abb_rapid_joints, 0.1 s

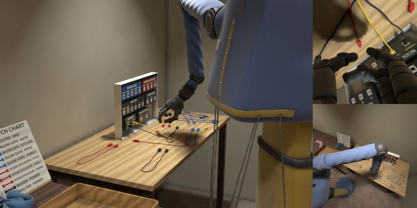R joints -2 104 -95 110 42 -29 69, 207 -887 916, 49 -41 -77, 87 24 43, 0, tips 0 -29 171, 15 13 178, -15 -25 119. Torso joints 915. Base. Camera 657 1392 1573, -17 -96 -23, -98 18 0
MoveAbsJ [-1.9,103.8,-94.8,110.1,41.9,-28.6,69.2], vmax, fine, tool0;
g_MoveTo 0.0;
Set_thumb [0.0,-28.8,170.6];
Set_index [15.2,12.7,178.2];
Set_middle [-15.2,-25.4,118.8];
Set_torso [914.7];
Set_base [0.0,0.0,0.0];

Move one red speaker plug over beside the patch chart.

MoveAbsJ [-0.9,101.1,-92.7,105.3,37.0,-27.3,72.9], vmax, fine, tool0;
Set_thumb [0.0,-29.1,170.8];
Set_index [15.2,12.6,178.2];
Set_middle [-15.2,-25.4,118.6];
